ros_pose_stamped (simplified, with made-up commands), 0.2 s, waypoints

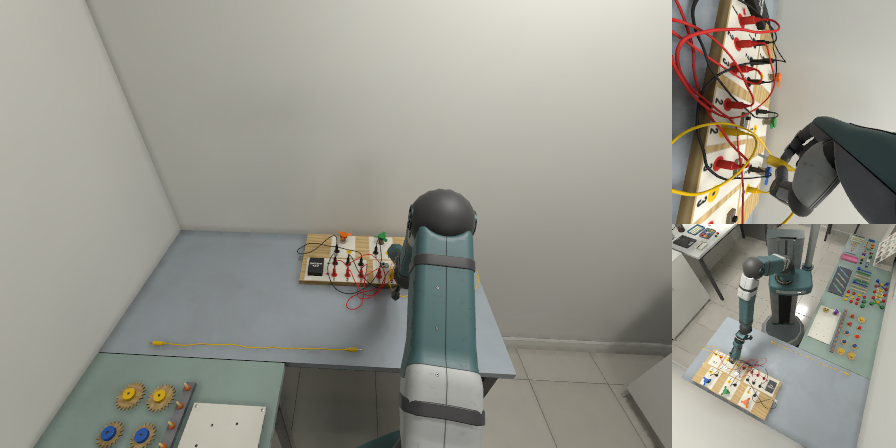R 612 -351 122, 23 -71 -66, 97 19 13, 0, tips 17 36 106, 19 56 108, 7 45 63. Base. Camera 19 141 873, 72 -29 -63, -37 -93 0
pose: {position: {x: 0.6117, y: -0.3506, z: 0.1223}, orientation: {x: 0.602, y: 0.685, z: -0.211, w: 0.352}}
gripper: {position: 0.0000}
thumb: {thumb_x: 0.0171, thumb_y: 0.0356, thumb_z: 0.1062}
index: {index_x: 0.0189, index_y: 0.0562, index_z: 0.1075}
middle: {middle_x: 0.0067, middle_y: 0.0447, middle_z: 0.0629}
base: {forward: 0.0000, left: 0.0000, turn_left: 0.000}

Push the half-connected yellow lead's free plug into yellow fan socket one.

pose: {position: {x: 0.6550, y: -0.3669, z: 0.1218}, orientation: {x: 0.523, y: 0.706, z: -0.271, w: 0.394}}
thumb: {thumb_x: 0.0185, thumb_y: 0.0457, thumb_z: 0.1009}
index: {index_x: 0.0206, index_y: 0.0468, index_z: 0.1023}
middle: {middle_x: 0.0068, middle_y: 0.0447, middle_z: 0.0628}
base: {forward: 0.0001, left: 0.0000, turn_left: 0.000}
